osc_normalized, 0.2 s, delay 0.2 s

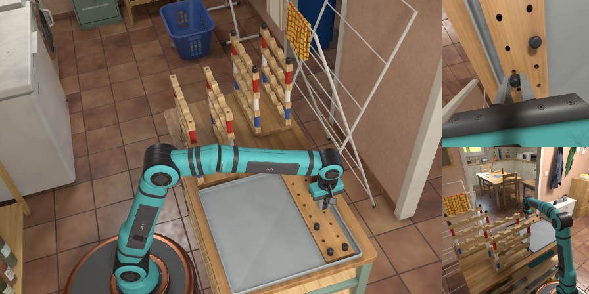R 824 69 903, -1 1 -100, -95 -32 0, 20. Base. Camera 610 -987 2300, -9 70 -71, 100 4 -8

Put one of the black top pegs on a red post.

[-0.190, 0.132, 0.170, 0.000, 0.000, 0.000, 1.00, 0.000, 0.000, 0.000]
